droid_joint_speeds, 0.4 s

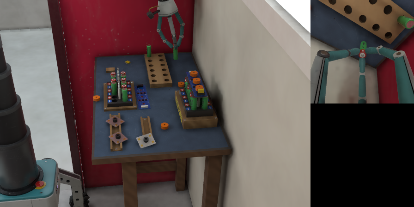R joints 71 -17 -95 42 65 -71 -25, 677 200 83, 21 0 -98, 1 100 0, 14, tips 0 -13 199, 13 7 199, -11 6 199. Torso joints 455. Camera 410 -1320 804, 10 83 -55, 99 -12 -1

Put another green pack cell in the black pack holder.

[0.24, 0.51, 0.12, 1.07, 0.05, -0.40, 0.43, 1.00, 0.000, 0.000, 0.000, 0.000, 0.000, 0.000, 0.000, 0.000, 0.000, 0.001]
